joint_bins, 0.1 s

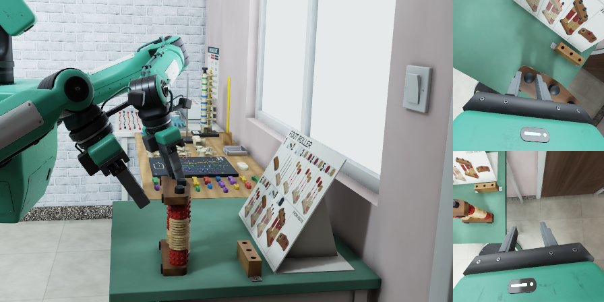R joints 133 98 -102 138 -87 84 28, 412 -398 253, 54 13 -83, 25 -97 0, 49. L joints 115 12 -98 114 95 -91 -51, 463 -17 197, 30 17 -94, 50 -87 0, 31. Torso joints 499. Camera 499 -1319 523, 6 98 -20, 100 -6 3

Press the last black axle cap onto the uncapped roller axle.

128 128 128 128 128 128 128 113 128 128 128 128 128 128 128 83 128
